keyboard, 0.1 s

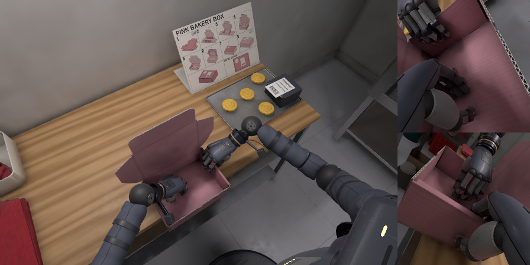R 52 886 400, -29 94 -18, -82 -34 -45, 9, tips 16 36 123, 22 58 125, 4 61 124, -12 63 121, -27 66 109. L -82 910 299, 0 100 1, -72 1 -69, 24, tips 15 -29 124, 21 -67 125, 4 -68 125, -12 -69 121, -27 -71 109. Base. Camera 1728, 0 84 54, 100 0 0

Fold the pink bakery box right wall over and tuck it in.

R> f1 i1 l1 x9 thumb 0 1 -1 middle 0 -2 -1 L> z4
